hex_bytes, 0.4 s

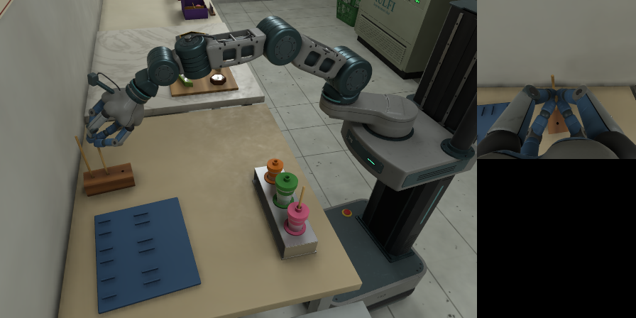R -354 562 703, -71 68 -16, 31 52 80, 6, tips 0 -12 158, 11 0 158, 0 14 158, -14 0 157. Base. Camera 735, 1 67 74, 100 -2 0

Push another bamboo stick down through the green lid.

7F480861871A710808FFF800800800800800800800800800800800800800800800
